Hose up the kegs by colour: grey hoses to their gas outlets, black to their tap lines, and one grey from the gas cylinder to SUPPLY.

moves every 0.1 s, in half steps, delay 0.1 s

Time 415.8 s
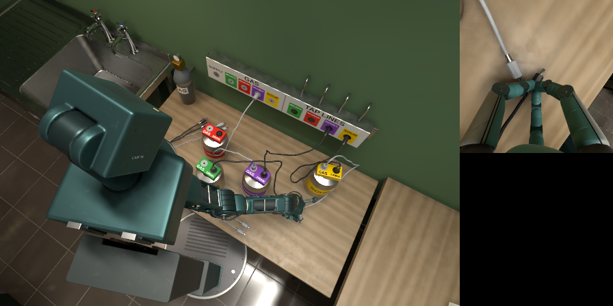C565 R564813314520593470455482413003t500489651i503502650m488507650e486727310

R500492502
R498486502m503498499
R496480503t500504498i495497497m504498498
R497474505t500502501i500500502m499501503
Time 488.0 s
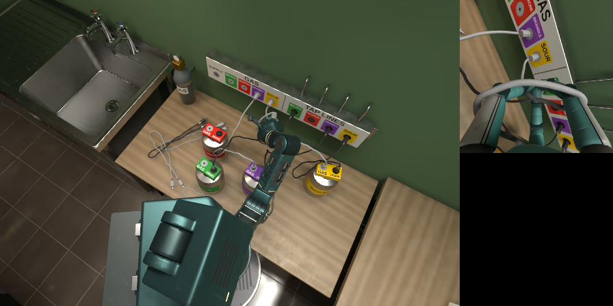C565 R536734397520552583591459504004t500488652i508504651m491505651e515741307

R502488481502500508500
R502488479502500508500t500501500
R501486477500500508500
R501486473500500508500
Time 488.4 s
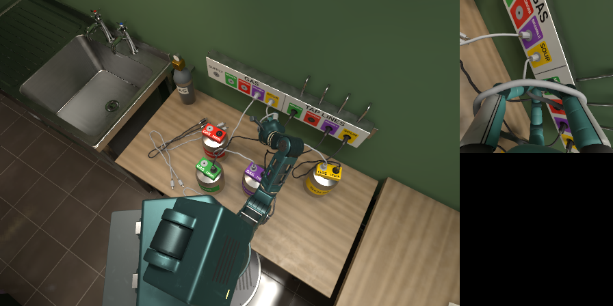C565 R536733396517552584593463504003t500488653i507504651m491505651e515741306

R499496494502500498500
Ri502501501
Rt500501499
hold
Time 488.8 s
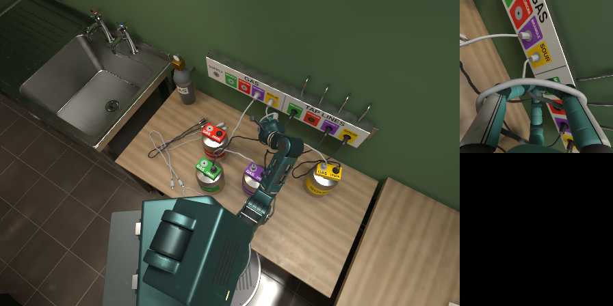C565 R536733396517551584593463503003t500489652i507504651m491505651e515741306

hold
hold
hold
R500494490498498498500
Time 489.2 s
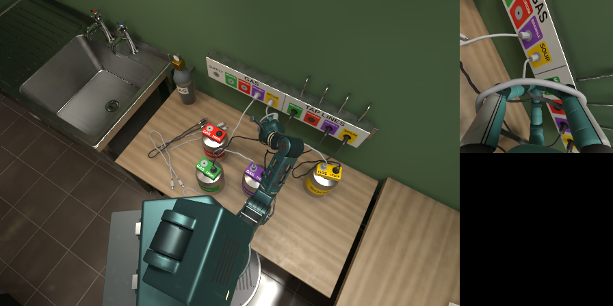C565 R536733396517551584593463503003t500489652i507504651m491505652e515741306

R502494491498496492500t500499500i504502501m498501501
R502494491501496487500t500496500i507504501m496503501
R502494491503496485500t500494500i508505501m494503501
R500494492503494485500i508505501
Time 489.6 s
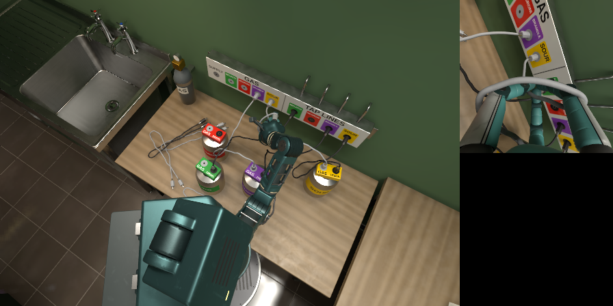C565 R536733396518550585591458505006t500489651i508505651m488507652e515741306

R502494489503494485500t500493502i509505502
R500494490503494485500t500492502i509505502
R500494492501496485500t500491503i509505503
R500494490501494485500t500490503i510506502
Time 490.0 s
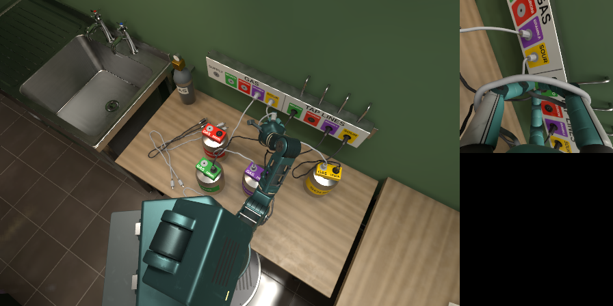C565 R536733396520546587585449508012t500488650i511506651m485509653e514742306

R502494489503494483500t500489504
R502496489503494483500t500488504i510506502
R500494490501494485500
R500494490501494485500t500487505i510506503
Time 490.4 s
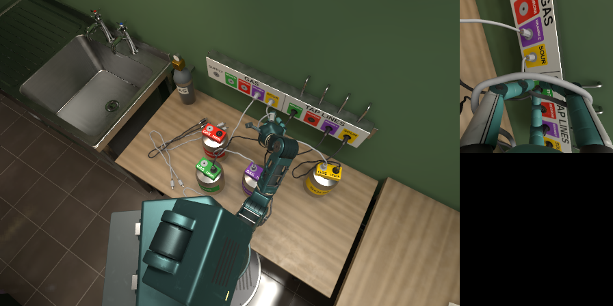C565 R536733396521542588579440510014t500487650i513508651m485509653e513742305

R502494489501494484500t500486505
R502494489501494484500t500485506i510506503
R500494490501494485500
R500494490501494485500t500484506i510506502
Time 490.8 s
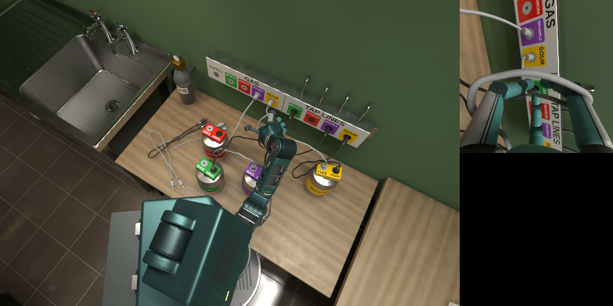C565 R536733396522539589572432512015t500486651i514508653m485509653e512743305

R500496490501496484500
R500496490499496484500t500483506
R500494490499494484500t500482505
R502494491501494484500
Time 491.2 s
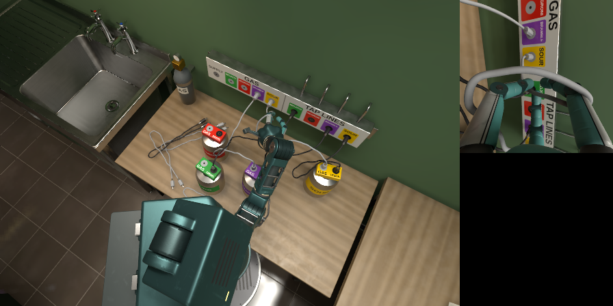C565 R536733396522536590564425515016t500486652i514508653m485509653e511743304

R502494491501494484500t500481505
R502494489499494486500
R500494490499494486500t500481506
R502494489499496484500t500480506i511506502
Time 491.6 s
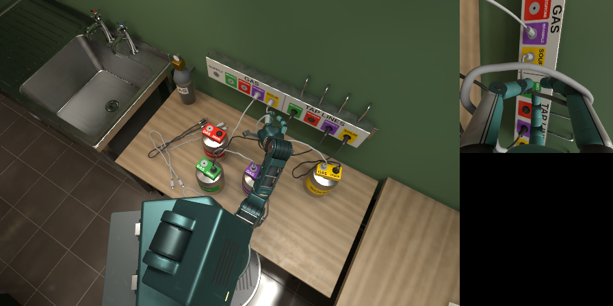C565 R536732396522534592555419517016t500485651i514508653m485509653e510744304

R502494489499496484500
R502494489499496484500t500480506
R502494489499494484500t500479506
R502494489499494484500
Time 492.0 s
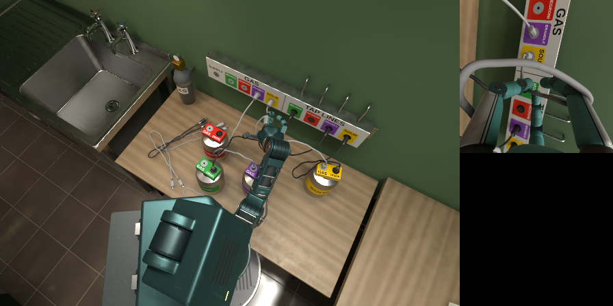C565 R536732396522532592546413519016t500484652i514508652m485509653e509744304

R501494487499496484500t500479506
R501494487499496484500t500479506i512507502
R501494487499496484500t500479506
R501494487496496482500t500479506
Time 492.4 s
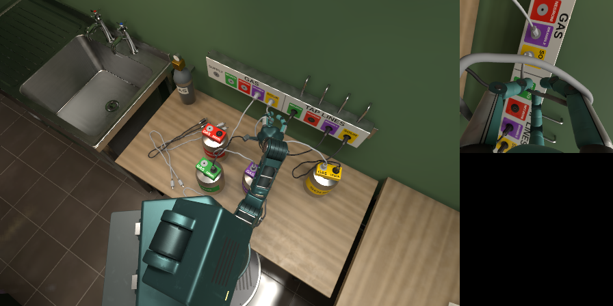C565 R536732396521530593534408521017t500484652i514508652m485509653e508745304

R501494487496496482500
R503492487497496484500
R503492485499496484500
R503492485499496484500i513508502
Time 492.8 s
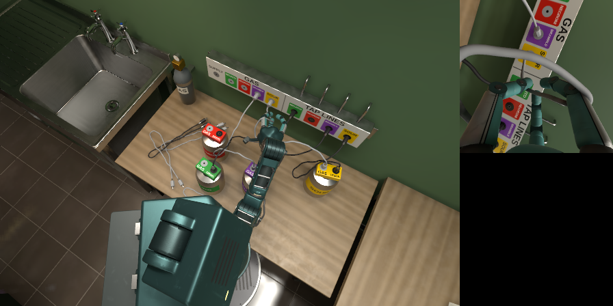C565 R536732396521528594523406524017t500483652i514508652m485509653e507745303

R505492483497496484500
R505490483497496484500
R504488481496496482500t500480505
R504488479496496482500i514508503
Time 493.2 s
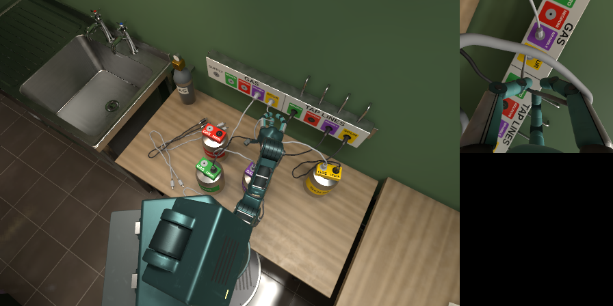C565 R535732396520528594514404525017t500483652i514508652m485509653e507745303

R504488479496496482500
R505488476497498484500i515508503
R505486474497498484500
R507484472496498482500t500481504
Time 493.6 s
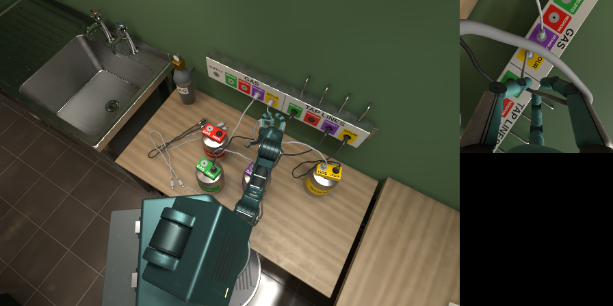C565 R535731396519527595503404527018t500482653i514508652m485509653e506745303

R502496489500500502500t500482504
hold
Rt500483505i514508502
hold
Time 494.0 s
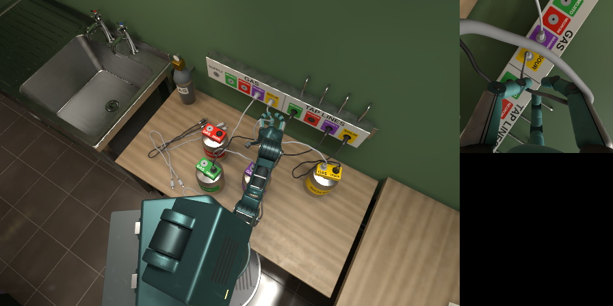C565 R535731396517526595503404526019t500482652i516509653m485509653e506746303

Rt500483505
hold
Rt500483505i512507502
hold
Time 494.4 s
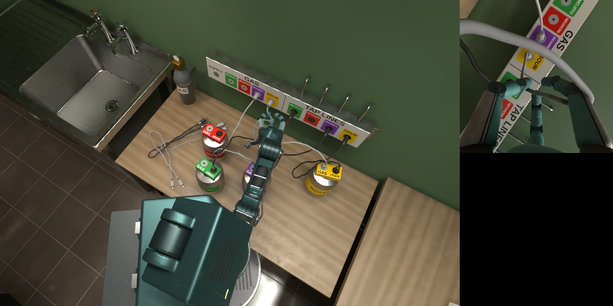C565 R535731397517527595503404526019t500483652i516509653m485509653e506745303

R505490485499502496500t500479505i515509502m497502500
R504490481498500490500t500479504i516509501
R503488477497500486500
R503488475499498484500t500478505
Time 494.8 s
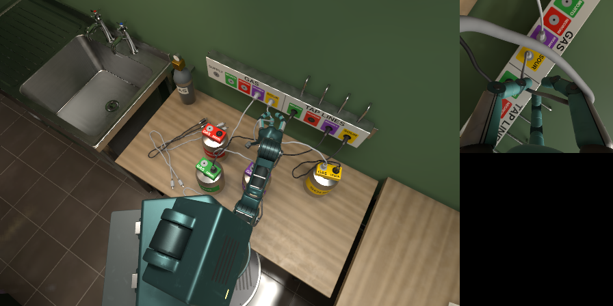C565 R534731396517526595500404527021t500482651i517510652m483510653e506746303

R505486473499498484500t500478505i516509502
R506486468497500484500
R507484466497500484500t500478505i517510502
R507484464497500484500
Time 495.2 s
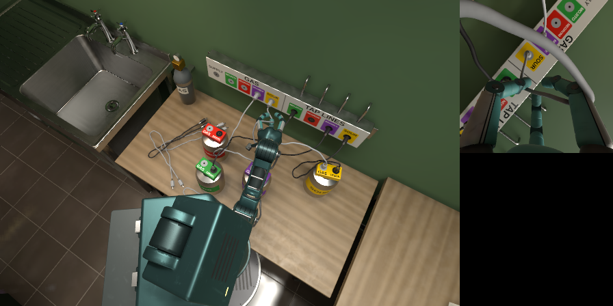C565 R534731396516525595490404527023t500481651i517510652m482510653e505746302

R508482462496500482500
R508480458494500483500
R509480453494502483500t500479505i517510503
R510478449496502482500
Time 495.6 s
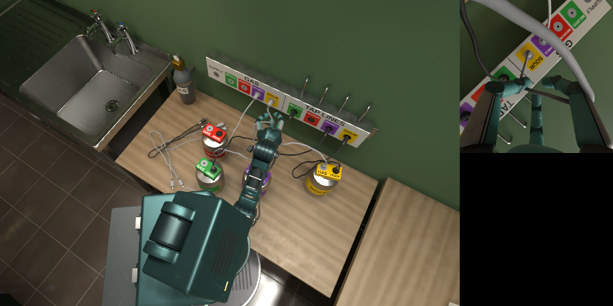C565 R533731396515525596480406528024t500480652i517510652m482510653e504747301

R511476443496502482500
R510472439496502482500
R511472432496504482500
R513470426496504480500
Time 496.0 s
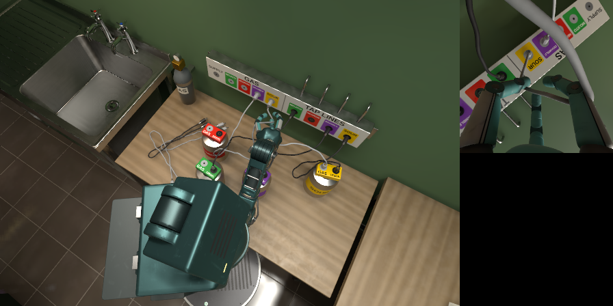C565 R532730395514526596470409529026t500479653i519511653m482510653e503748299

R514468420498504480500i515509501
R515466413498504482500
R518464407498506482500t500482503
R518460400498506480500i515509501
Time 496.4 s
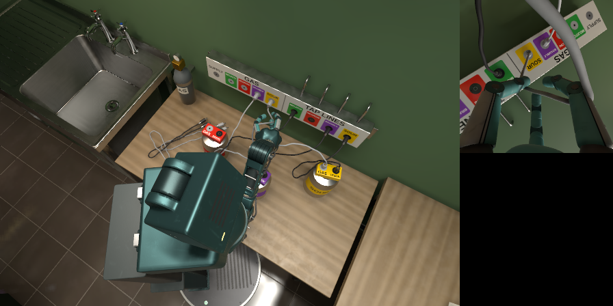C565 R532730395513526596461413529026t500478653i518511653m482510653e502750294

R519458392500508480500t500483503
R494470442508500498500t500484503m501500500
R495462438510500500500i515509502
Rt500485503
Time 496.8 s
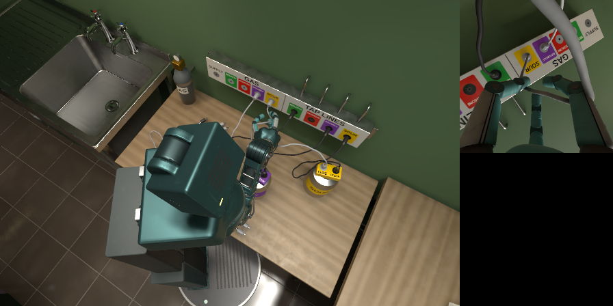C565 R529733394509529595457415530026t500480652i520512653m482510653e500752289

R507434437
Ri513508502
R508474531496512489500t500507498i505503500
R506482576t500514497i499499500
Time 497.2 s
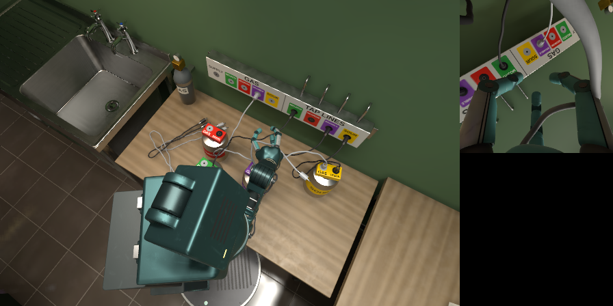C565 R530725375509520598456413521043t500465655i530517654m483510653e500754283

R497514593t500513498i496498500
R495538587490500500500t500507499i493496500
Rt500518492i477487489m522487488
R496528552t500532480i460477471m539477468
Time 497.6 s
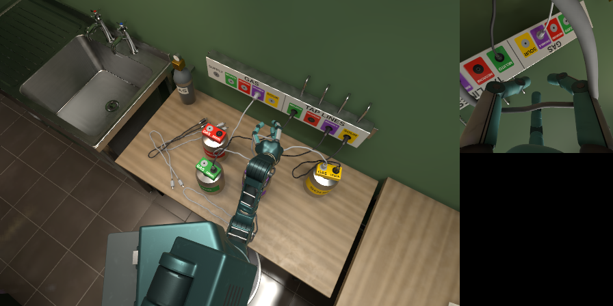C565 R530724385512521597454415524019t500484651i520512652m488507651e500748299

Rt500496502i498499501m495503502
R506488468t500488505
Ri512507509
R508484447504502501500t500494502i509505505
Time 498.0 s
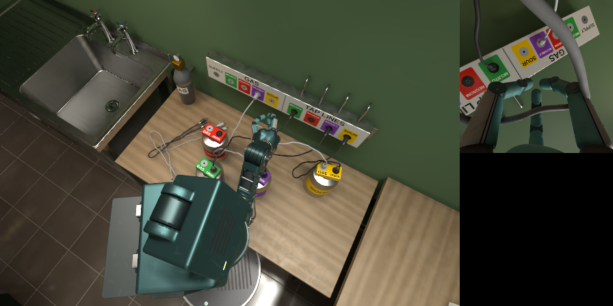C565 R529726392512524596454415526017t500482652i515509651m487508651e501749297

hold
hold
hold
Ri501500500
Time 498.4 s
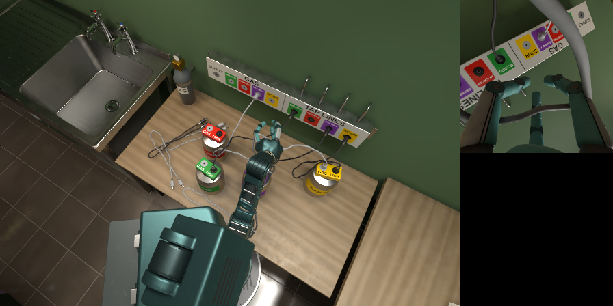C565 R531723382513521597455414524027t500479653i521512655m483510653e501749297

Ri500500499
Rt500501500i499499499
Ri498499499
R500492482t500501499i498499499
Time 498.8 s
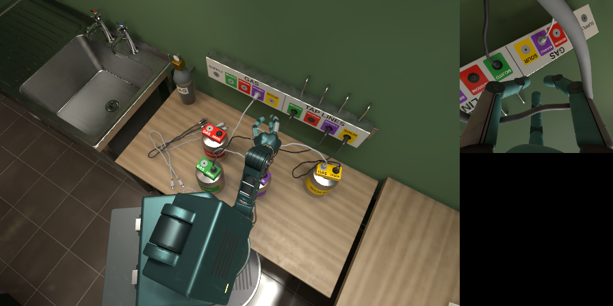C565 R530725388513523597454415526026t500479653i520512654m483510653e501749298

hold
R500504508i498499499
R500504510i498499499
hold
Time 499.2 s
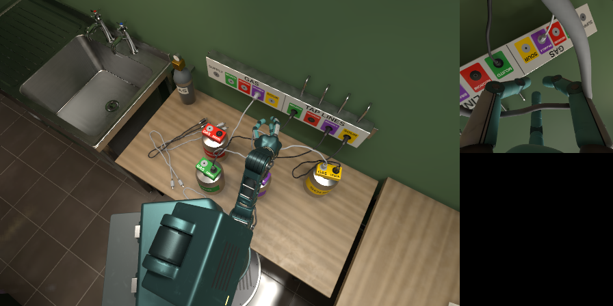C565 R530725387513522597454415526024t500480652i518510653m483510653e501749298

hold
Ri499500499
hold
hold
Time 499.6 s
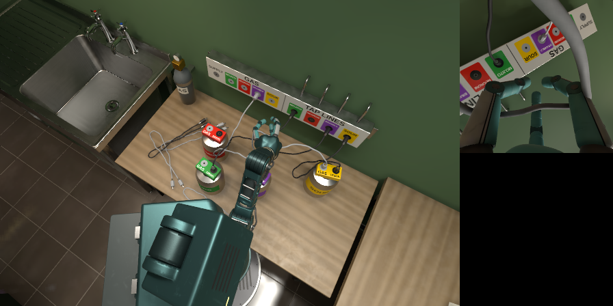C565 R530724386513522597454415525023t500480652i517510652m483510653e501749298

hold
Ri501500500
hold
hold
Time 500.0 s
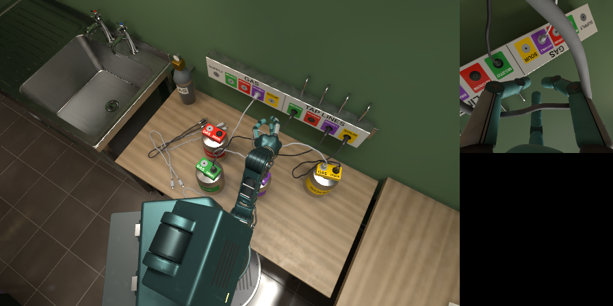C565 R530725387513522597454415526023t500480652i517510652m483510653e501749298

Ri501501501
hold
hold
hold
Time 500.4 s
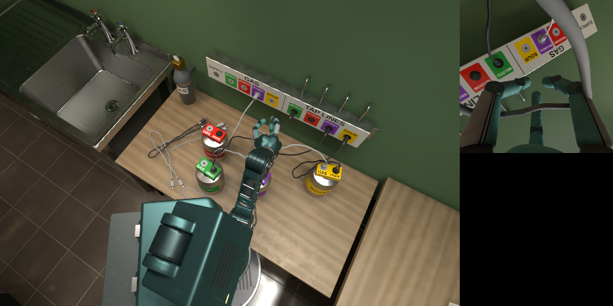C565 R530725387513522597454415526024t500480652i518510653m483510653e501749298

hold
hold
hold
hold
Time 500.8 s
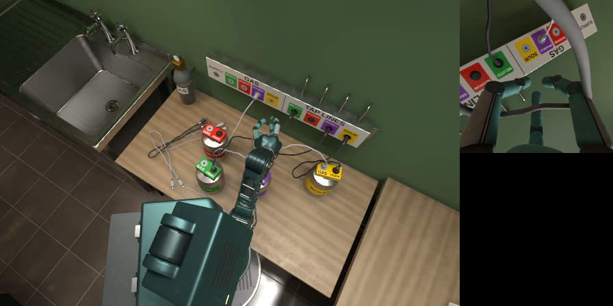C565 R530725387513522597454415526024t500480652i518510653m483510653e501749298

hold
hold
hold
hold
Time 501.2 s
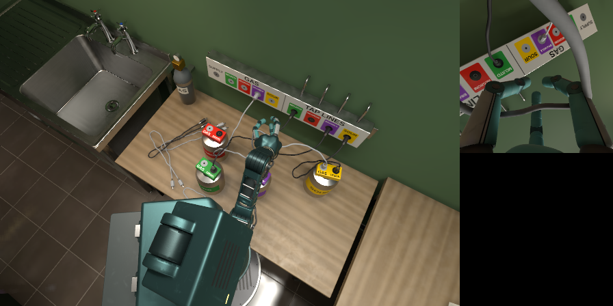C565 R530725387513522597454415526024t500480652i518510653m483510653e501749298

hold
hold
Ri499500500
hold
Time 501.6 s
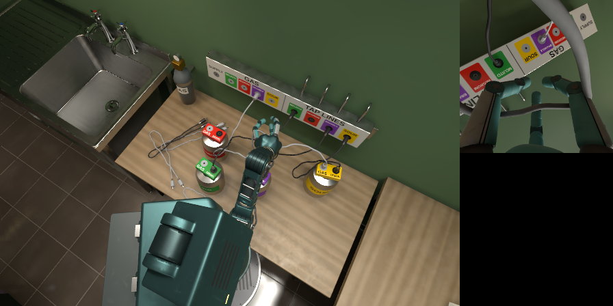C565 R530725387513522597454415526024t500480652i518510653m483510653e501749298

hold
hold
hold
hold
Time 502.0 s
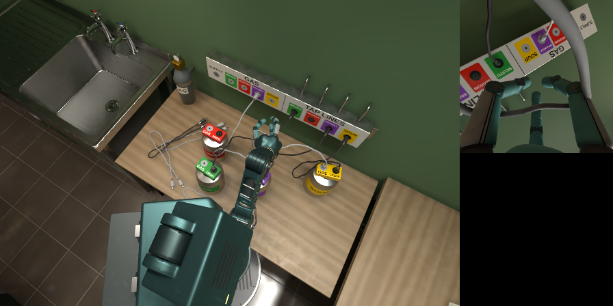C565 R530725387513522597454415526023t500480652i517510652m483510653e501749298

hold
hold
hold
Ri501500500
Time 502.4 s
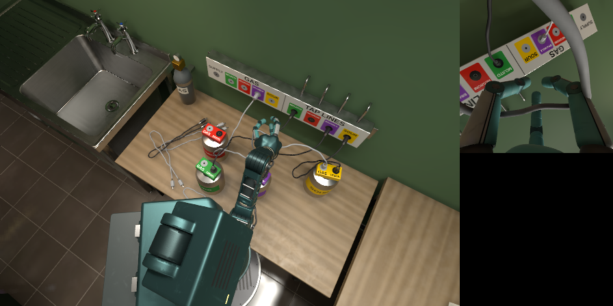C565 R530725387513522597454415526023t500480652i517510652m483510653e501749298

hold
hold
hold
hold
